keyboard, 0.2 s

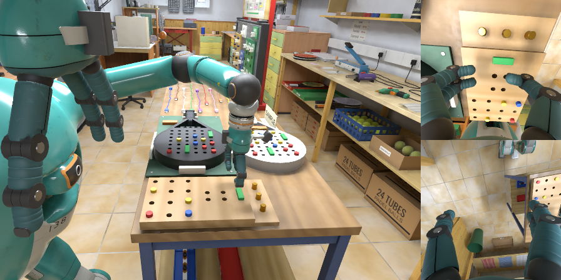R -123 136 220, 0 100 0, 4 0 100, 126, tips 0 -75 146, 12 74 147, -12 74 147. L 80 390 578, -1 100 1, 10 1 -99, 47, tips 0 32 129, 12 -32 131, -12 -31 131. Base. Camera 445, 2 44 90, 100 -4 0

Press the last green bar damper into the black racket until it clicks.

L> d11 f16 s19 e1
